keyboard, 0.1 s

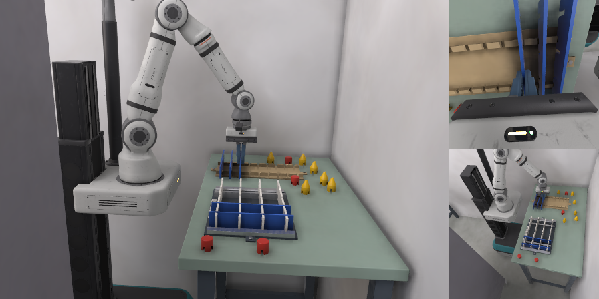R 70 416 1344, 0 100 0, -100 0 6, 4. Camera 458, 1 27 96, 100 -2 0

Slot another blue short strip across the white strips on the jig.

> r5 x4
